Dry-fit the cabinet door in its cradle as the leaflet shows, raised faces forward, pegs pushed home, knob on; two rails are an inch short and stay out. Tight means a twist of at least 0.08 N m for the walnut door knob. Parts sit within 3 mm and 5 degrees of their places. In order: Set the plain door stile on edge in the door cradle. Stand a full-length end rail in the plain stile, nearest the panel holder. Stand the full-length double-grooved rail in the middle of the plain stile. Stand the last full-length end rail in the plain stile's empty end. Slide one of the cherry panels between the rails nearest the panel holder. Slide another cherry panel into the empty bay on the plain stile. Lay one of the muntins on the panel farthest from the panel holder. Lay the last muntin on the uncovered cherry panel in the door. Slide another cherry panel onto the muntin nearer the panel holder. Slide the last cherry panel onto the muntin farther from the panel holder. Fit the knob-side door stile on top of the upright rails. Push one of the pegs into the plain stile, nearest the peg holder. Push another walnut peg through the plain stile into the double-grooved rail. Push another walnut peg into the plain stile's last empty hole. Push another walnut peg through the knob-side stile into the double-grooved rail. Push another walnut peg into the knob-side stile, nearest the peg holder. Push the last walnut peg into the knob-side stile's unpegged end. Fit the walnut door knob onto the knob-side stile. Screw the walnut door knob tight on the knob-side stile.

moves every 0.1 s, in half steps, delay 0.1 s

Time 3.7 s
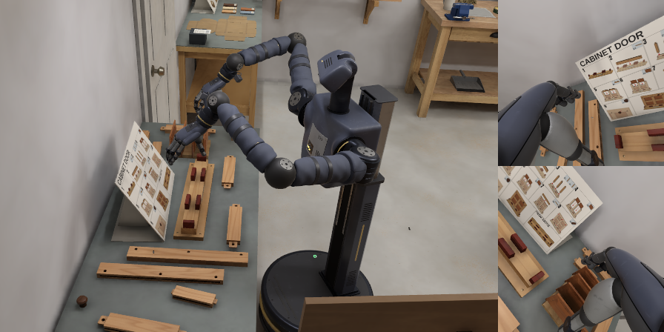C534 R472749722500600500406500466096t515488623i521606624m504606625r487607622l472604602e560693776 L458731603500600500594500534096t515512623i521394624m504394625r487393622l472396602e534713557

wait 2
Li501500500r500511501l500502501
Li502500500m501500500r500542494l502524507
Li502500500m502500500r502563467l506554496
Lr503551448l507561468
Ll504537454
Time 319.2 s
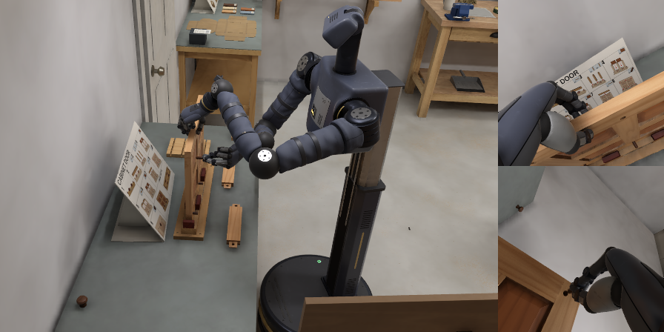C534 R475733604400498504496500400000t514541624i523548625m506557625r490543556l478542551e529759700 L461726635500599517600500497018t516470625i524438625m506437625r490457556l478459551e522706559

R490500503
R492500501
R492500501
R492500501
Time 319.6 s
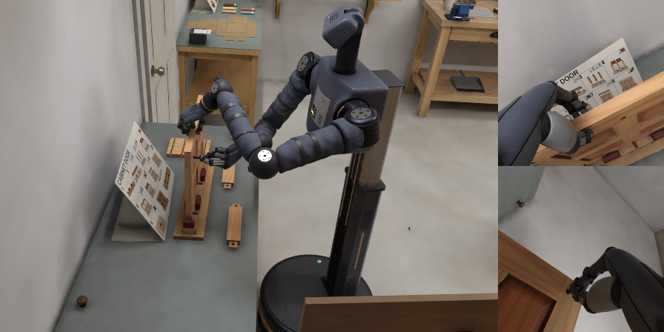C534 R472733605400497505495500400000t514541624i523548625m506557625r490543556l478542551e529759700 L461726635500599517600500497018t516470625i524438625m506437625r490457556l478459551e522706559

R490498499
R492498499
R496500501t498506498m500492497
Rt498504498i501505500m500493497
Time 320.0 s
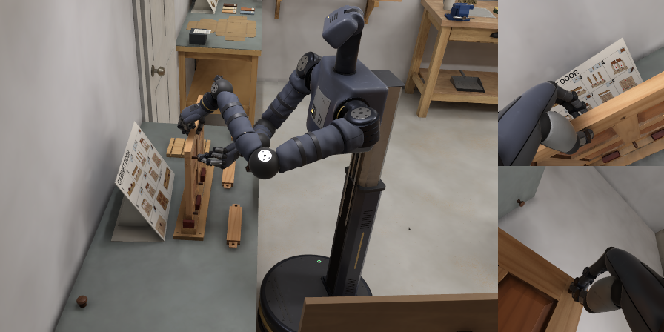C534 R471733605400497505495500400000t514541624i523548625m506557625r490543556l478542551e528759700 L461726635500599517600500497018t516470625i524438625m507437625r490457556l478459551e522706559

hold
Rl500500501
R500500500t503505499i499497499m500498500r500500501
R496500501
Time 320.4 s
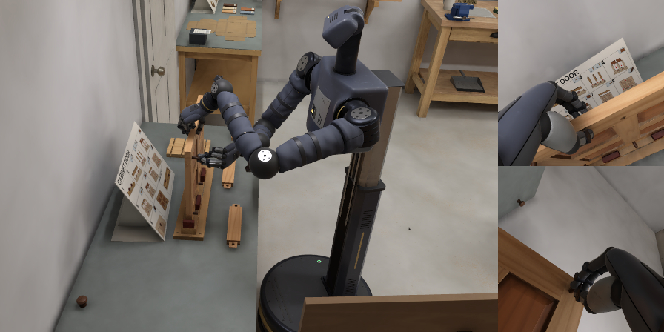C534 R471733605400497505495500400000t513543622i524552625m506551623r490543556l478542551e528759701 L461726635500599517600500497018t516470625i524438625m507437625r490457556l478459551e522706559

R492498501
R490498501r500500499
R490500499500500502500t502504499i499496499
R490500499m500498499l501500499
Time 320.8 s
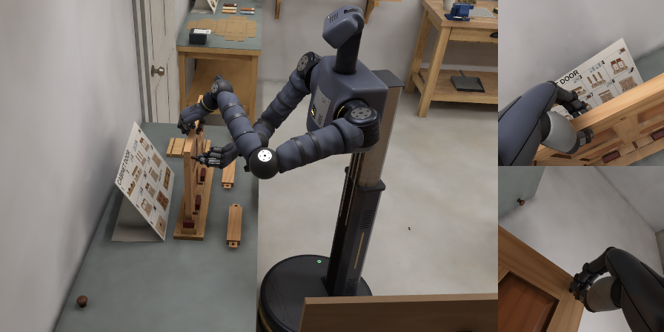C534 R469733605400496505495500400000t514544623i524550625m505552624r490543556l478542551e527758701 L461726635500599517600501497018t515470624i524438625m507437625r490457556l478459551e522706559

R490500499t502506498
R488500502t502507497i499495498m500497499
R486502502
R502500500 L500500500
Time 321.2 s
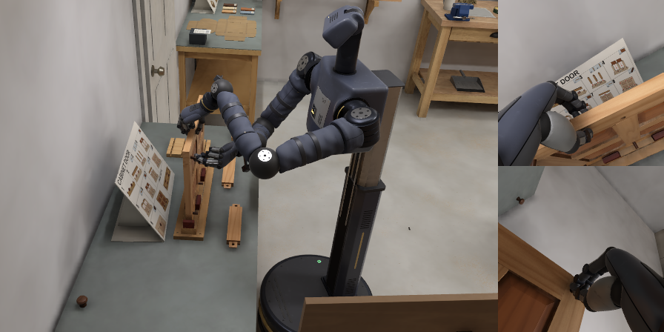C534 R467733605400496505495500400000t514545623i524549625m505551624r490543556l478542551e527758701 L460726635500599517600501498018t516469624i524437626m507436626r490457556l478459551e522706559

hold
hold
hold
hold
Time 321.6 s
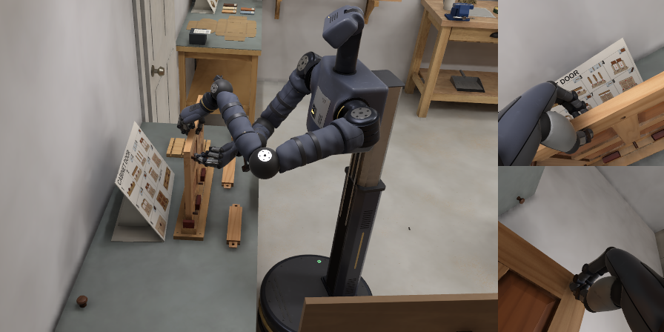C534 R468733605400496505495500400000t514545623i524549625m505551624r490543556l478542551e527758701 L460726635500599517600500497018t516469625i524437625m507437626r490457556l478459551e522706559

hold
R500502498
R496502499
R494502499500502500500
R492504499
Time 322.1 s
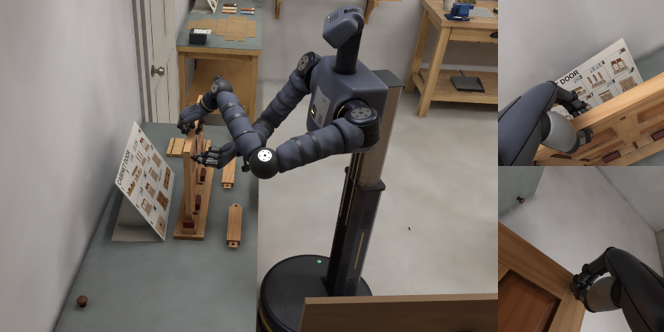C534 R467733605400495506494500400000t514545623i524549625m505551624r490543556l478542551e527758700 L460726635500599517600500497018t515469624i524437625m507437626r490457556l478459551e522706559

R490504497
hold
Lt503490497i498510497
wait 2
R500500498500500500500
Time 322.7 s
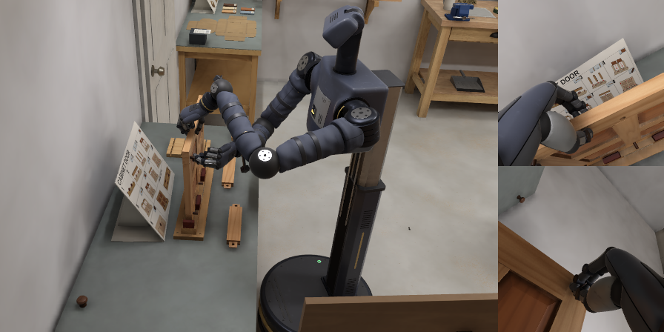C534 R466733605400495506494500400000t514544623i524549625m505550623r490543556l478542551e527758700 L460726635500599517600501498018t516469624i524437625m507436626r490457556l478459551e522706559

hold
hold
hold
Rt502507498i498497499 L502500500
Rt502502499i499501500m501502500r500500502l500499501
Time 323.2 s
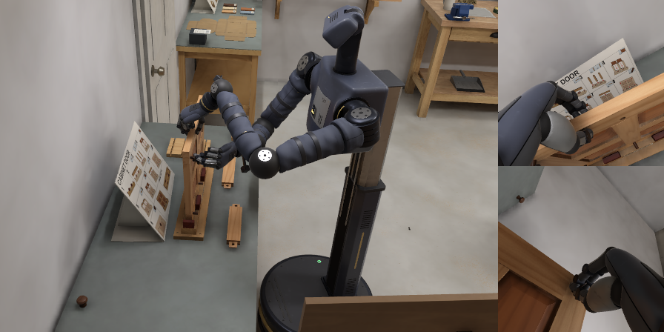C534 R467733605400495506494500400000t514544623i524549625m505550623r490543556l478542551e527758700 L460726635500599517600501497018t516469624i524437625m507436626r490457556l478459551e522706559

Rt501492501i500509501m501510501r500498506l501498505
Rt501485502i500511500m501515502
Rt501484501i501517501m501516502r500498508l501498507
Rt500490501i501518501m501515503
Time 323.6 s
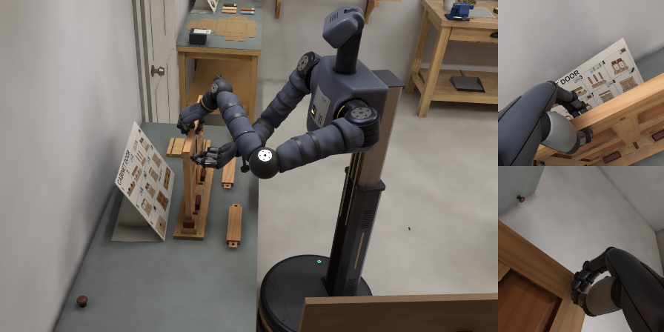C534 R466733605400495506494500400013t515532624i524556624m506562624r490540562l479539556e527758700 L460726635500599517600501497018t516470624i524438625m507437626r490457556l478459551e522706559

Ri500516501m501509501
Ri499503500m500501500
Ri499498500m500498500
Ri500496500m500497500
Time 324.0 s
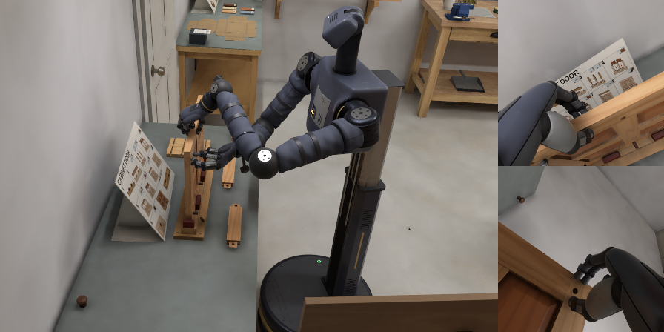C534 R466733604400495506494500400026t515528625i523568625m506568625r490540566l479539559e527758700 L460726635500599517600500497018t516470624i524438625m507437625r490457556l478459551e522706559

R502500502m500498500
R517502504500502498500
R535506508499504494500
R541510525496506486500
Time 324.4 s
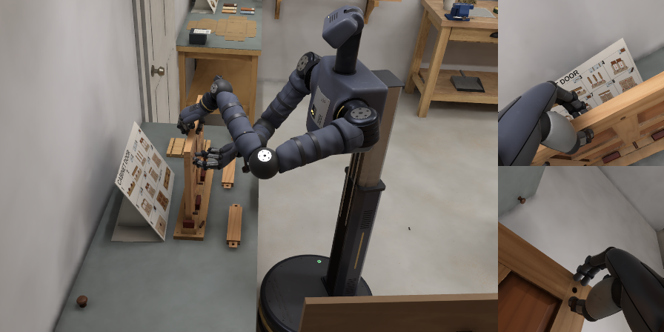C534 R470734605400498507493500400024t515527625i524566625m506567625r490540566l479539559e529759700 L460726635500599517600500497018t516470624i524438625m507437625r490457556l478459551e522706559

R536516548493510479500
R533522568492516469500
R535526582489520461500
R535528588489522459500
